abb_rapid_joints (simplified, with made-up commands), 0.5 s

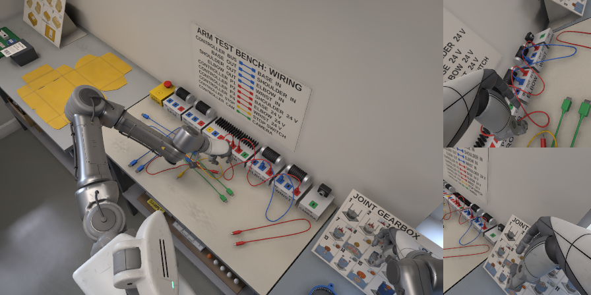R joints 102 99 -91 120 117 -47 22, 562 -331 1122, -13 32 -94, 93 37 0, 10, tips 17 32 122, 18 70 124, 7 47 81, -11 43 71. L joints 91 83 -116 128 27 -28 65, 593 268 932, 18 8 -98, -78 61 -9, 15, tips 15 -29 134, 17 -72 136, 7 -47 81, -11 -43 72. Torso joints 679. Base. Camera 11 -272 2058, 45 42 -79, 68 -73 0
T_ROB_R: MoveAbsJ [101.9,99.3,-90.9,119.9,116.8,-46.8,21.6], v10, fine, tool0;
T_ROB_R: g_MoveTo 10.2;
T_ROB_R: Set_thumb [16.6,31.9,121.9];
T_ROB_R: Set_index [17.8,69.7,124.0];
T_ROB_R: Set_middle [7.0,46.9,80.5];
T_ROB_R: Set_ring [-10.8,43.5,71.2];
T_ROB_L: MoveAbsJ [90.7,83.2,-116.3,128.2,26.7,-27.8,64.5], v10, fine, tool0;
T_ROB_L: g_MoveTo 14.6;
T_ROB_L: Set_thumb [15.0,-28.7,134.0];
T_ROB_L: Set_index [16.6,-72.3,135.6];
T_ROB_L: Set_middle [7.1,-46.7,80.7];
T_ROB_L: Set_ring [-11.1,-43.1,71.6];
Set_torso [678.8];
Set_base [0.0,0.0,0.0];

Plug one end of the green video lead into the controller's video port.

T_ROB_R: MoveAbsJ [101.9,99.3,-90.9,119.8,116.8,-46.7,21.5], v10, fine, tool0;
T_ROB_R: g_MoveTo 10.0;
T_ROB_R: Set_thumb [16.7,31.7,121.9];
T_ROB_R: Set_index [17.8,69.3,123.9];
T_ROB_R: Set_middle [7.0,47.1,80.0];
T_ROB_R: Set_ring [-10.8,43.5,71.3];
T_ROB_L: MoveAbsJ [87.8,84.7,-114.8,127.9,37.3,-21.9,73.0], v60, fine, tool0;
T_ROB_L: g_MoveTo 5.7;
T_ROB_L: Set_thumb [15.9,-35.8,132.9];
T_ROB_L: Set_index [17.3,-63.8,134.1];
T_ROB_L: Set_middle [6.1,-46.7,79.2];
T_ROB_L: Set_ring [-11.1,-44.1,70.3];
Set_base [0.0,-0.2,0.0];
